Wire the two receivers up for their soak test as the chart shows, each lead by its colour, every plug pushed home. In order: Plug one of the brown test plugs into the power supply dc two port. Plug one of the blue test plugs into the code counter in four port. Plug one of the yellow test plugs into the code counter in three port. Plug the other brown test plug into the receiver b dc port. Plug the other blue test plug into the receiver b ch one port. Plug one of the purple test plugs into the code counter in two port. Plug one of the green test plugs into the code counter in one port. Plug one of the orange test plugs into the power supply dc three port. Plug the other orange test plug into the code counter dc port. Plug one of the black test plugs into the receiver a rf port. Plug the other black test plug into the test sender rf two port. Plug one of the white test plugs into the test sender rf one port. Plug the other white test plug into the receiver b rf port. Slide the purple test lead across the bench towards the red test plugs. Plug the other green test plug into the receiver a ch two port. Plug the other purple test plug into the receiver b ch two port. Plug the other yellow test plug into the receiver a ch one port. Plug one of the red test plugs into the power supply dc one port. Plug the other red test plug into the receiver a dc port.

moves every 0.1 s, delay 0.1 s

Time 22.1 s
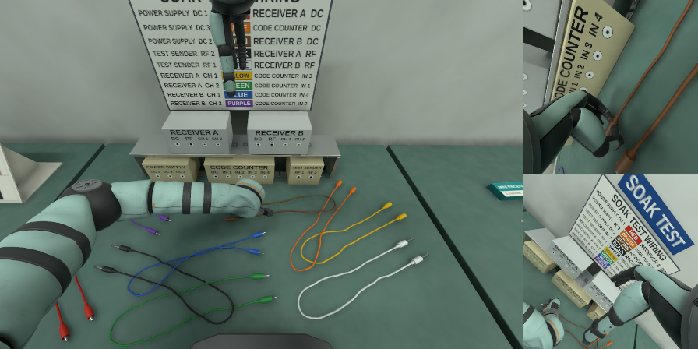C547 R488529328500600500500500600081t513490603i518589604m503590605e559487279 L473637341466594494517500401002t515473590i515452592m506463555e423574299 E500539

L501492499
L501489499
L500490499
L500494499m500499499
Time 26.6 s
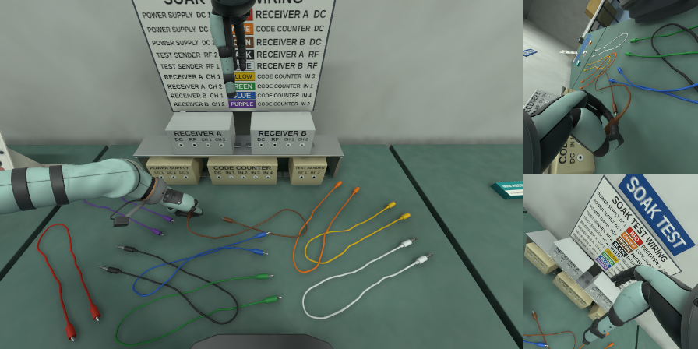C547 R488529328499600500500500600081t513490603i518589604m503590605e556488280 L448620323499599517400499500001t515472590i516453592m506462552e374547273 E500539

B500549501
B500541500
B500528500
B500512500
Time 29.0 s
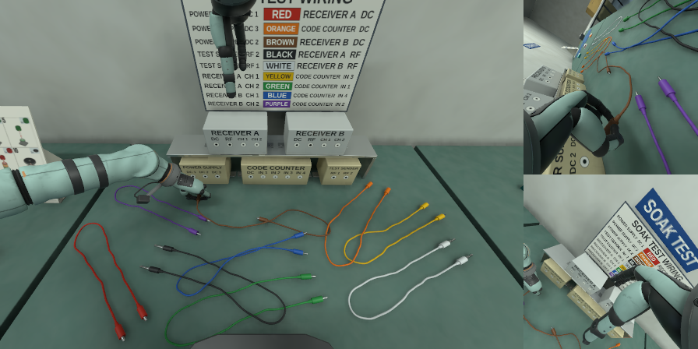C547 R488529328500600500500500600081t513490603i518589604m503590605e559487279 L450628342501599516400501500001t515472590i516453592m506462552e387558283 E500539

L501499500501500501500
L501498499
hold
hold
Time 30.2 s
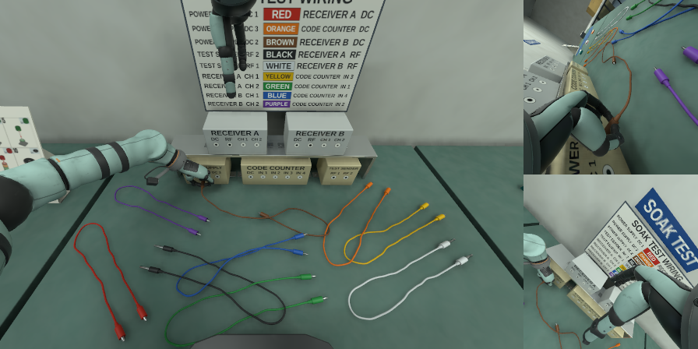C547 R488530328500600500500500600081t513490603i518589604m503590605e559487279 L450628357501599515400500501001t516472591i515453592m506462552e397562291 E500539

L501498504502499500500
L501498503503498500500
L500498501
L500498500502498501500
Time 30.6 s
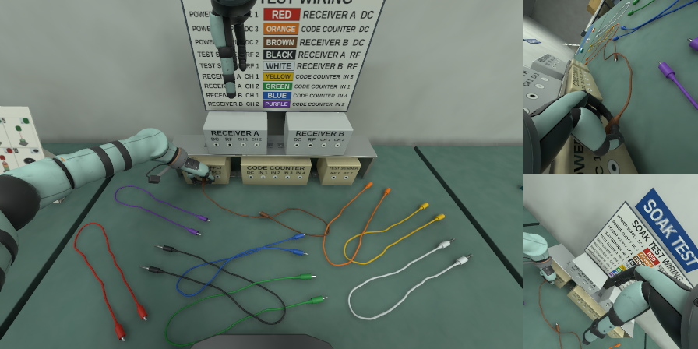C547 R488530328500600500500500600081t513490603i518589604m503590605e559488279 L450628359501599517400500500001t516472591i515453592m506462552e398562291 E500539

hold
L500498500
hold
hold
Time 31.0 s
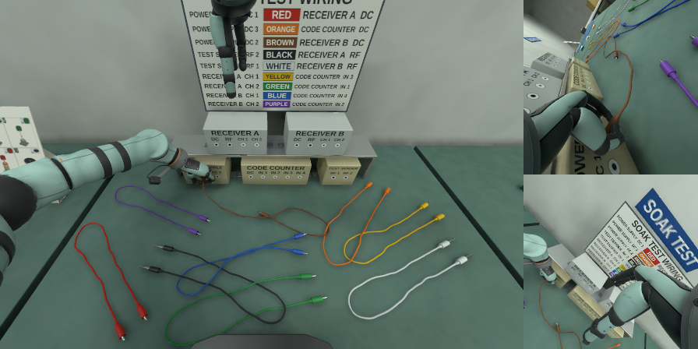C547 R488530328500600500500500600081t513490603i518589604m503590605e559488280 L450628360499598519400500498001t517472591i515453592m506462552e397562291 E500539

Lt500480489i505519484
hold
hold
L501499501
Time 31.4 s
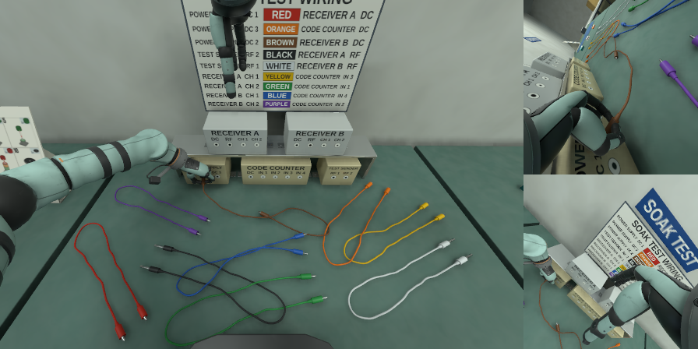C547 R488530328500600500500500600081t513490603i518589604m503590605e559488280 L450628360499598519400500498001t517472591i515453592m506462552e397562291 E500539

L501499502
hold
L500498502
hold
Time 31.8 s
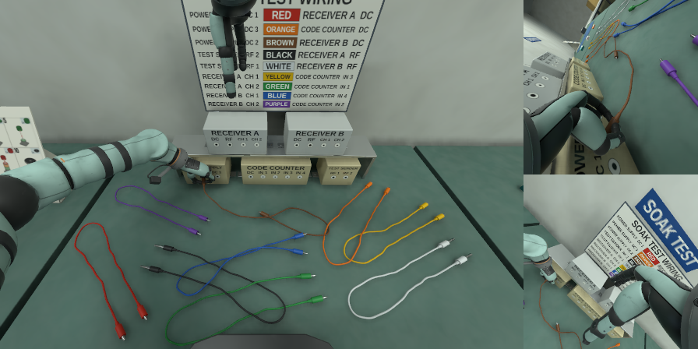C547 R488529329500600500500500600081t513490603i518589604m503590605e559488280 L450629360499598519400500498001t518471591i515453592m506462552e398562292 E500539

hold
L500498497
L500498493t498481488
L501499489
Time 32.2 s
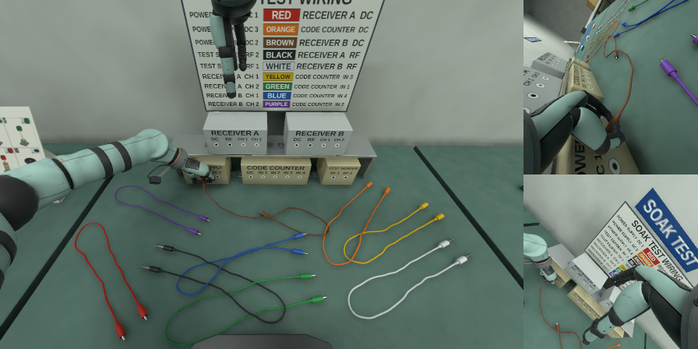C547 R488530329500600500500500600081t513490603i518589604m503590605e559488280 L450628360499598519400500498001t518472591i515453592m506462552e397562292 E500539

L501498487
L500497491
L501497495
L501498498
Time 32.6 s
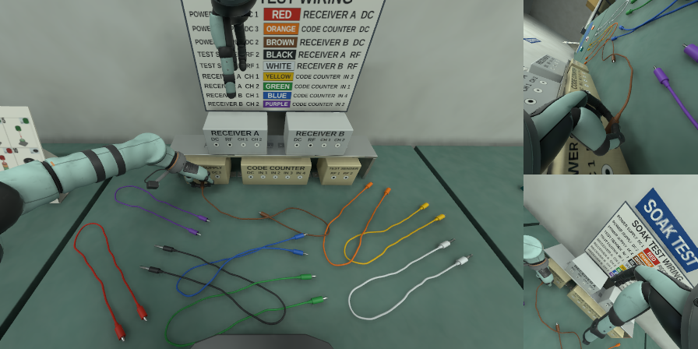C547 R488530328500600500500500600081t513490603i518589604m503590605e560488279 L450628356499598519400500498001t517472591i515453592m506462552e394561289 E500539

hold
hold
hold
L501498499500504499500
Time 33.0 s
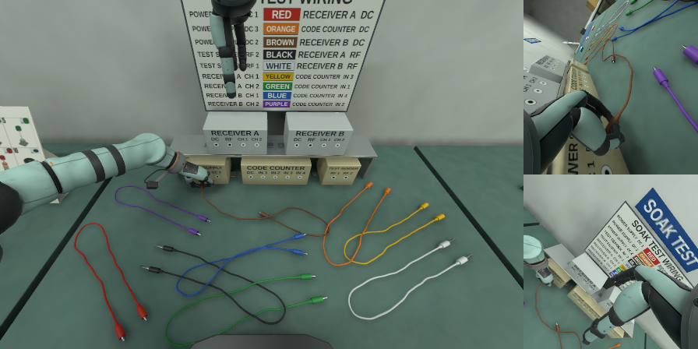C547 R488530328500600500500500600081t513490603i518589604m503590605e559488279 L450628355499598519400500498001t517472591i515453592m506462552e394561289 E500539

L501498500499507499500
L501499502499508500500
L501499502499508501500
L501499503500506501500
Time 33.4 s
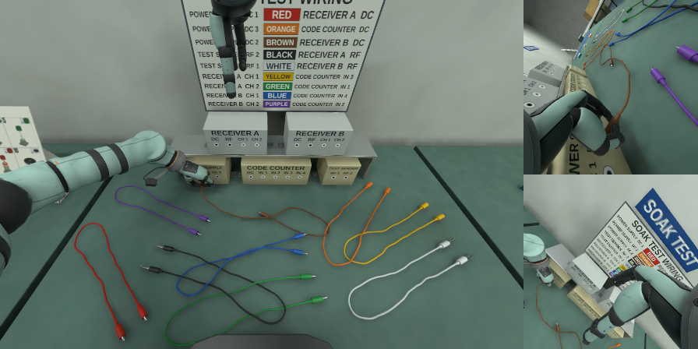C547 R488530328500600500500500600081t513490603i518589604m503590605e560488280 L450628356502598518400501507001t517472591i515453592m506462552e397563290 E500539

L502498504500503500500
L502498504
L501498504
L500498504502499500500
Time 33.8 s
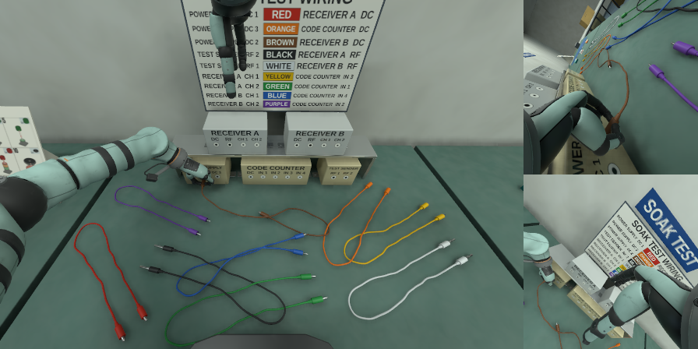C547 R488530328500600500500500600081t513490603i518589604m503590605e559488279 L450629358503599517401501513001t517472591i515453592m506462552e400564292 E500539

L501498503503498500500
L501498501502497500500
L500498501502498500500t499481489i505520483
hold
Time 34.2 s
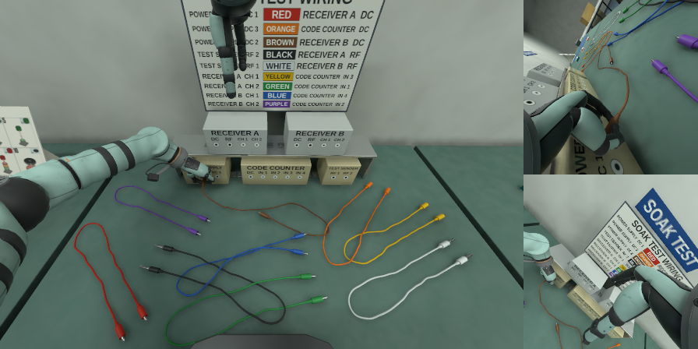C547 R488530328500600500500500600081t513490603i518589604m503590605e559488280 L450629360502598519401501510001t517472591i515453592m506462552e400564292 E500539

hold
L499497502500501500500
L499497504500503501500
L499497505500503501500
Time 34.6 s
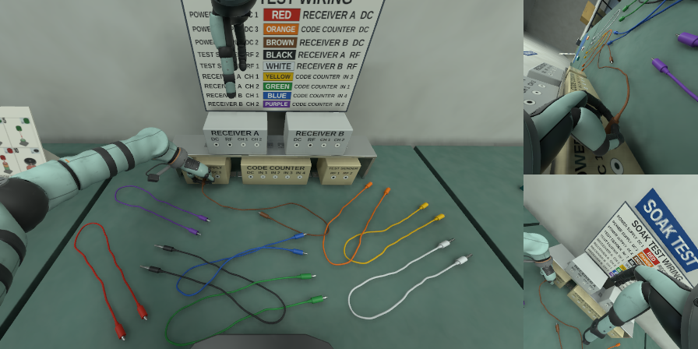C547 R488530329500600500500500600081t513490603i518589604m503590605e559488280 L450629360503598520401501511001t516472591i516453592m506462552e400565293 E500539

L500497505500503500500
L500497506500503500500
L500497507500503500500
L500497508501502500500
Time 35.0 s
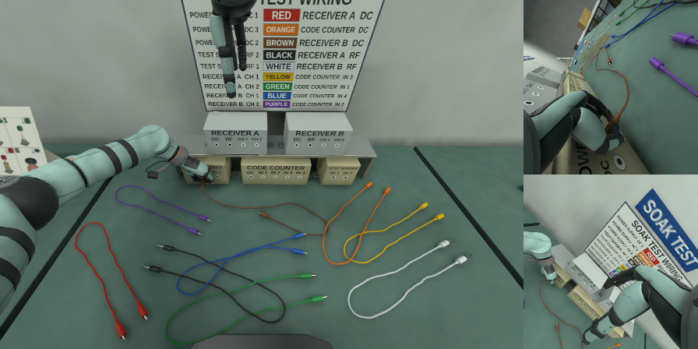C547 R488529329500600500500500600081t513490603i518589604m503590605e559488281 L450629362503598519401500516001t516471591i516453592m506462552e403565295 E500539

L500497507501502500500
L499497507t500480487i504519485e510506505
L499498508e510506505
Le508503504
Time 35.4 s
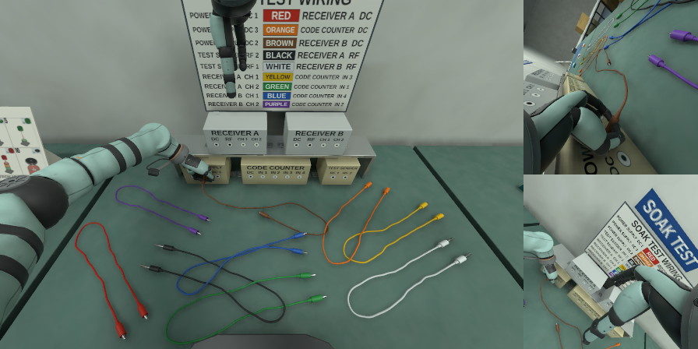C547 R488529329500600500500500600081t513490603i518589604m503590605e559488281 L450629363504598520402500520001t518471591i516453592m506462552e405567296 E500539

hold
hold
hold
L499498503499500500500t498486491i503516490
L499498499t499495497i501506497
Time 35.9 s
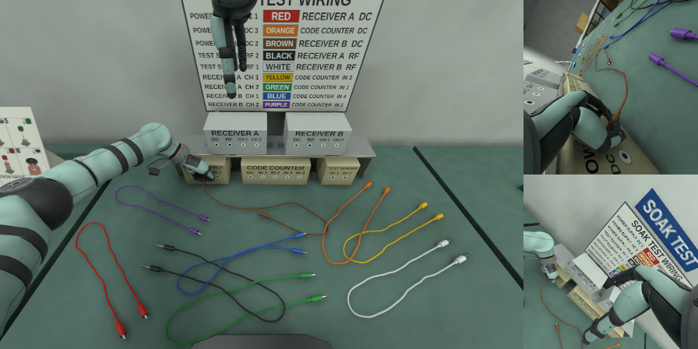C547 R488530329500600500500500600081t513490603i518589604m503590605e559488281 L450629364504598520402500520000t520470590i516452592m506462552e406568296 E500539

L499496492t500501500i501500500
L499493485t500501500i500499500
L499484477t501502500i500499500
L500474471i500498499
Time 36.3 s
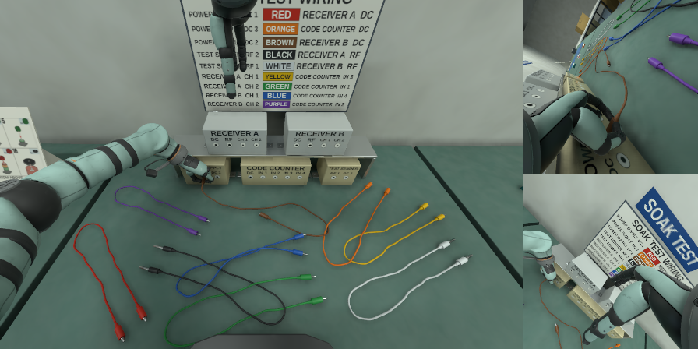C547 R488530329500600500500500600081t513490603i518589604m503590605e559488279 L450628360504598520402500520003t520472591i516450593m506462552e401566292 E500539

L500469468t498504500i499495499m500501503
L501469468t496503500m500501506
L501474469t496502500i499497500m500501507
L501481471t496501500m500501506e483483486
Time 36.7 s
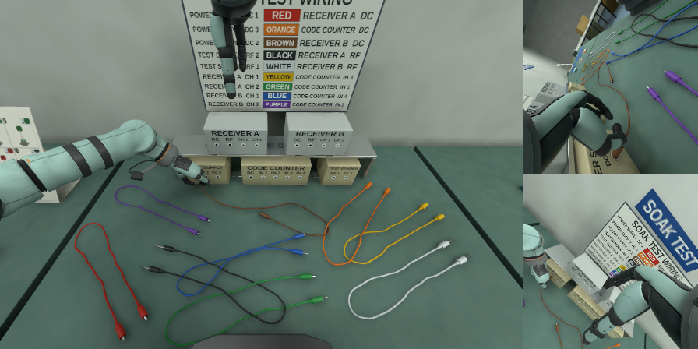C547 R488530328500600500500500600081t513490603i518589604m503590605e560488280 L450616348504598520402500519007t519474590i515447591m506463555e389559285 E500539

L501489481m500500504
Lm500500503
hold
L501498499
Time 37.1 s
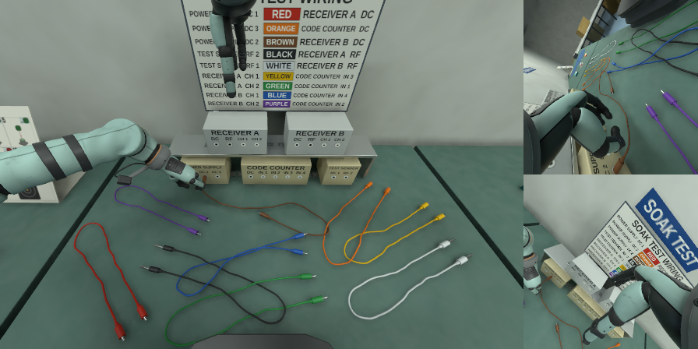C547 R488529328500600500500500600081t513490603i518589604m503590605e560488280 L450611340504598520402500519008t515475590i515446592m506464561e384553281 E500539

L501498499500500500500 B500499500
B500491500
B500476499
B499463498
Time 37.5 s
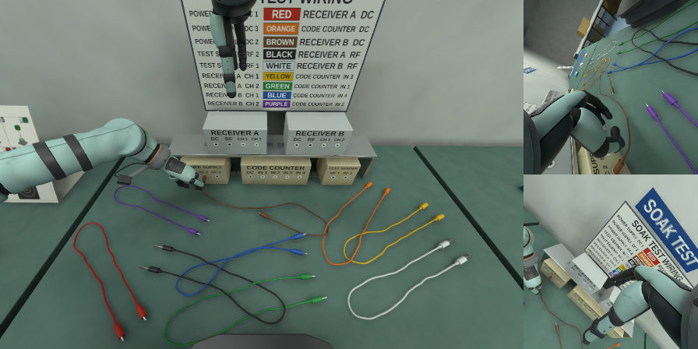C547 R488530328501600500500500600081t513490603i518589604m503590605e561488279 L450611340504598520402501520008t515475590i515446592m506464562e386553281 E500539

B499455498
B499453498
B499459498
B500472499
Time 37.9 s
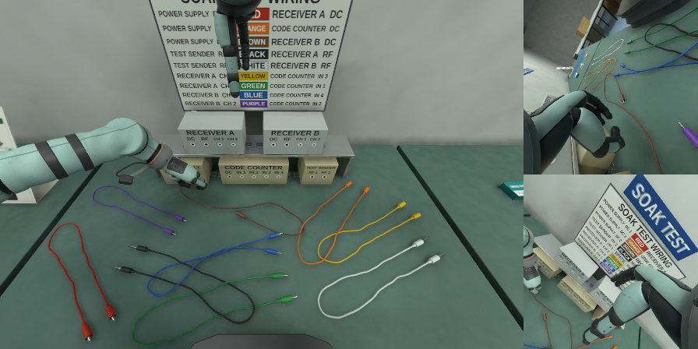C547 R489529328499600500500500600081t513490603i518589604m503590605e560488279 L450610339504598520402500520008t515475590i515446592m506464562e383553281 E500539

B500488500
hold
hold
hold
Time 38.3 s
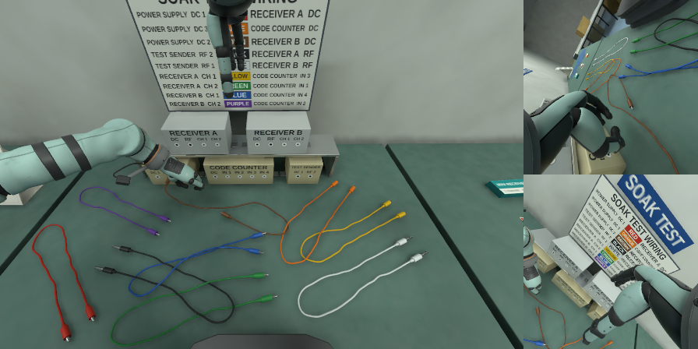C547 R487530328500600500500500600081t513490603i518589604m503590605e557488280 L448611339504598519402500519008t515475590i515446592m506464562e382553280 E500539

hold
hold
hold
hold
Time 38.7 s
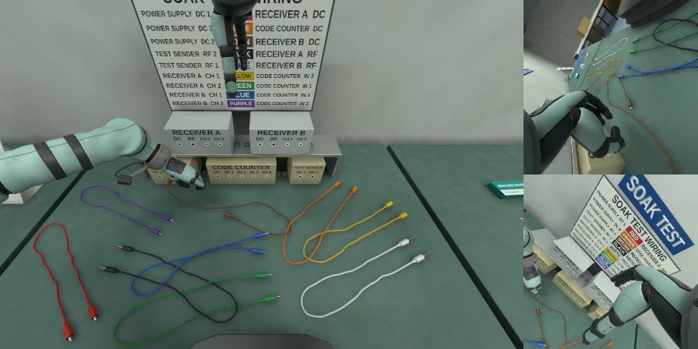C547 R488529328500600500500500600081t513490603i518589604m503590605e560488280 L450611340504598520402500520008t515475590i515446592m506464562e384553281 E500539

hold
L511500493501505500500t499504500i499496500
L525502486502510500500
L533503483503513499500
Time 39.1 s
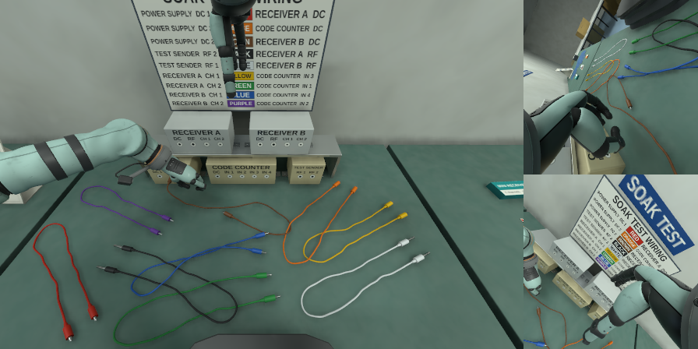C547 R488529328500600500500500600081t513490603i518589604m503590605e560488280 L452611338505598520403500523009t515476590i515445592m506464562e385554281 E500539

L537503481503515499500
L537504479503516499500
L537504478503517498500
L538504479503517498500e520509515
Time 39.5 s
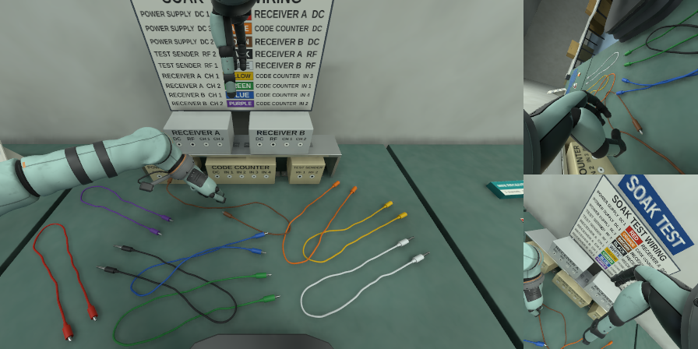C547 R488529328500600500500500600081t513490603i518589604m503590605e559488280 L465613332510597522409500541013t514479590i514442592m506464562e389558286 E500539

L539504479503516498500e522509515
L539505479503516498500e523511514
L537506480503516498500e525513513
L532508482502515497500e524514511
